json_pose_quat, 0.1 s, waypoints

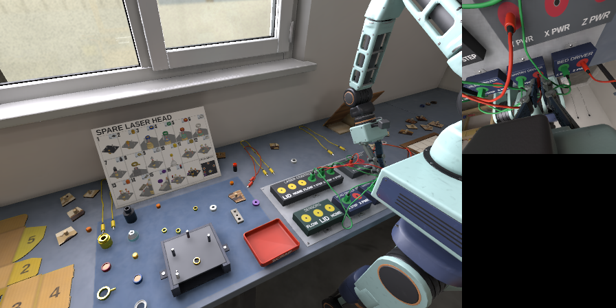R 227 -102 67, -61 -1 -79, 0 -100 1, 10. Base. Camera -118 592 587, 76 -32 -57, -41 -91 -4
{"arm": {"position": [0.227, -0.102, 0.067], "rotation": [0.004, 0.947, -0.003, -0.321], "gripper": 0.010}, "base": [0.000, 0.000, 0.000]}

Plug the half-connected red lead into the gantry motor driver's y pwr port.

{"arm": {"position": [0.226, -0.102, 0.060], "gripper": 0.000}}
